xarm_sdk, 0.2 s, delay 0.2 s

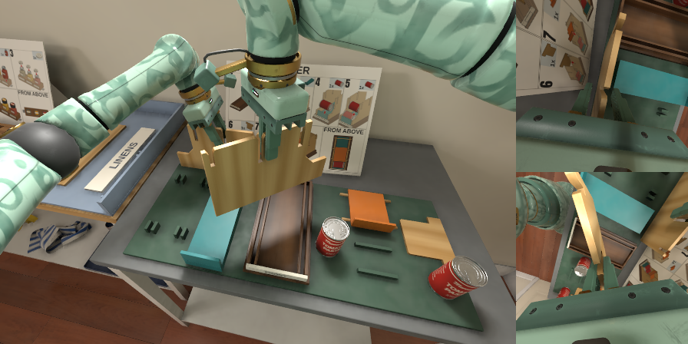R 452 56 256, -2 -1 -100, 79 61 -2, 8. L 608 205 134, 0 -35 -94, -100 0 0, 36. Base. Camera 164 17 507, 67 14 -73, 20 -98 0
right.set_servo_cartesian([452.1, 56.5, 255.6, -178.9, -0.4, 127.5])
right.set_gripper_position(60)
left.set_servo_cartesian([608.3, 205.1, 134.1, 179.8, -20.2, -89.9])
left.set_gripper_position(276)
base.move(0.0, 0.0, 0.0)

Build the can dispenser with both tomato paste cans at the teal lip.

right.set_servo_cartesian([460.1, 32.9, 275.6, -178.3, -0.1, 97.3])
right.set_gripper_position(0)
left.set_servo_cartesian([608.5, 205.0, 133.4, 179.8, -20.2, -89.9])
base.move(0.0, 0.1, 0.0)
